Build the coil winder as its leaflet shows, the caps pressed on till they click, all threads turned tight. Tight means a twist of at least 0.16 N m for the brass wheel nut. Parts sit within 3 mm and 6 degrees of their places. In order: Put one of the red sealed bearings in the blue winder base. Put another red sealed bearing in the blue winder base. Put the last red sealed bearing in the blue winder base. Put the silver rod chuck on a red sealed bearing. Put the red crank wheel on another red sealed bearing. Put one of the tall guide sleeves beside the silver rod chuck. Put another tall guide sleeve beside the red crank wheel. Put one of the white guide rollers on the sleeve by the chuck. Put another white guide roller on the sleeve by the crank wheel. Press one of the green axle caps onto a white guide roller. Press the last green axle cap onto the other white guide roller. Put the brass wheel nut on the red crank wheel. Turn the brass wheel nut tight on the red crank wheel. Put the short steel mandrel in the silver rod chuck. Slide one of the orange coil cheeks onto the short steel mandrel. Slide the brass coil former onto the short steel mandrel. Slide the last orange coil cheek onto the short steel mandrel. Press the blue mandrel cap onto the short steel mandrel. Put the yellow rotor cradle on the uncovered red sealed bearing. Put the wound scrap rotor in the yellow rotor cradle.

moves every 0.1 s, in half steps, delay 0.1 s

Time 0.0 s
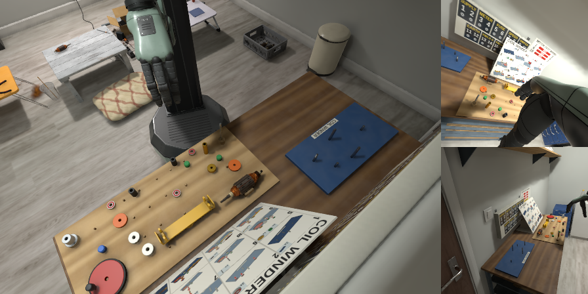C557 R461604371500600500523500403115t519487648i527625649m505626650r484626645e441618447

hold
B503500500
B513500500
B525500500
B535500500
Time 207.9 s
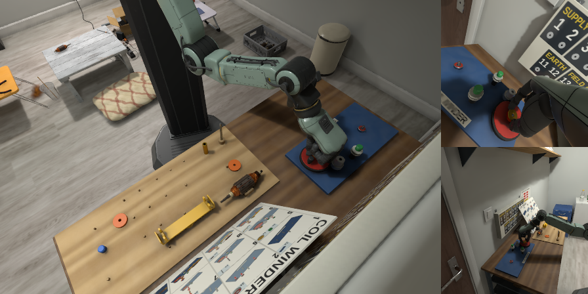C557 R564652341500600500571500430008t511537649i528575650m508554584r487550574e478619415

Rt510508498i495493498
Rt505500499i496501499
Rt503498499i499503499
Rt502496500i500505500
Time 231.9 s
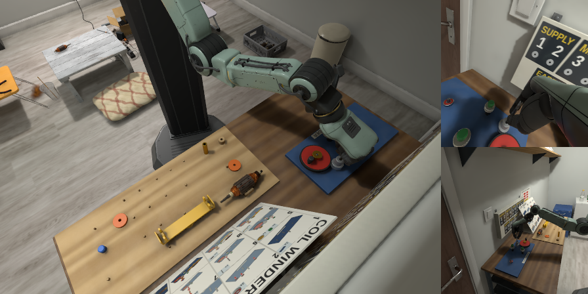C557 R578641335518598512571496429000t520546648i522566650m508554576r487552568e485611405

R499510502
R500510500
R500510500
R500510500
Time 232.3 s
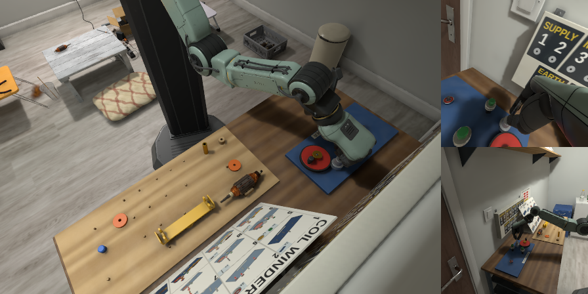C557 R578643335518598512571496429000t520546648i522566650m508554576r487552568e485612405

R500506500
hold
hold
hold
hold
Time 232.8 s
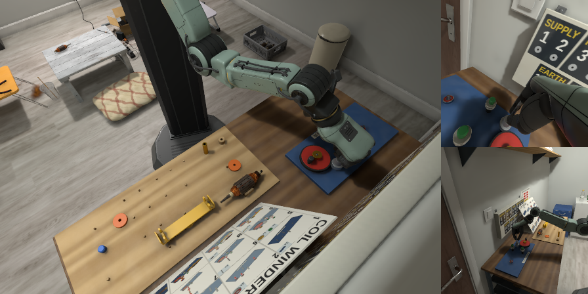C557 R578644335518598512571496429000t520546648i522566650m508554576r487552568e485612405

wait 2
Rt501506498i501494498
R500502500t500501500i500499500
Rt500499500i500501500
hold
Rt500499500i500501500
Ri500501500
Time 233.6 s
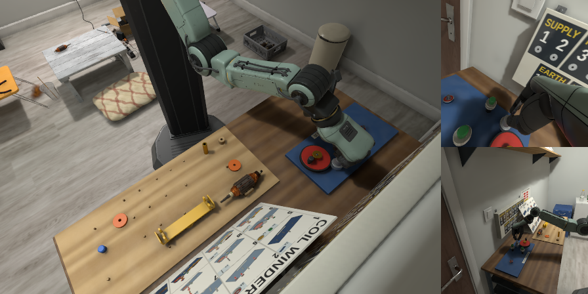C557 R578644335518598512571496429000t520544648i522567650m508554576r487552568e485612406

Rt500496500i499504500
hold
Ri499504500m500500502r500499502
Rm500498505r500497507
Rt500499500i500502500m500498509r500497508
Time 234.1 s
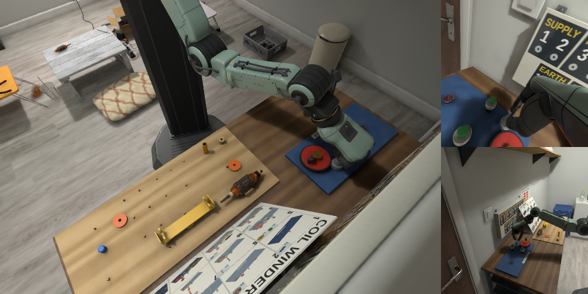C557 R578644335518598512571496429004t520540648i521571650m508554576r487552568e485612406

Rm500499505r500498508
R500490500m500500503
R500478500m500500503r500500503
R500462500
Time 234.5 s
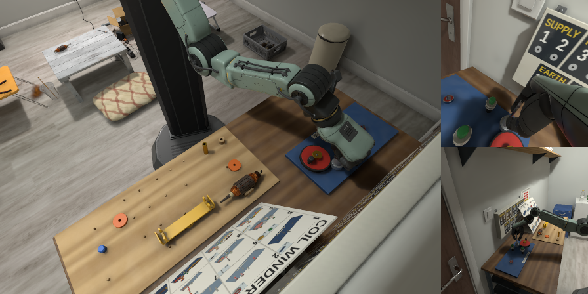C557 R578644335518598512571496429004t520539648i521573650m508552583r487548578e485612405

R500446500m500500503r500500501
R500436500m500500503
R500434500
R500450500m500500502
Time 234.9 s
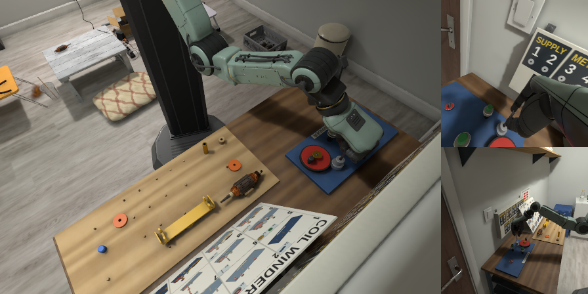C557 R578633335518598512570495429004t520539648i521574650m508552588r487549579e487610403

R500478500
hold
hold
Ri500501500
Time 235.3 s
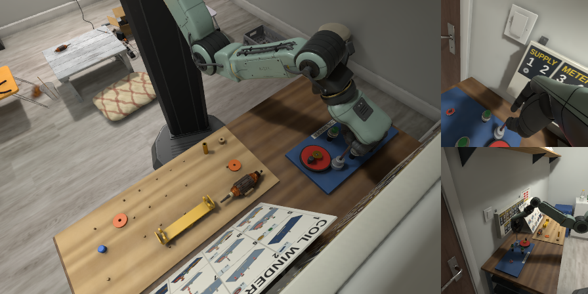C557 R578626335518598512571496429004t520539648i521574650m508552589r487549579e488608402

Rt500494502i499508502
Rt499479503i498524503
Rt499462502i498538501
Rt500458498i499539497
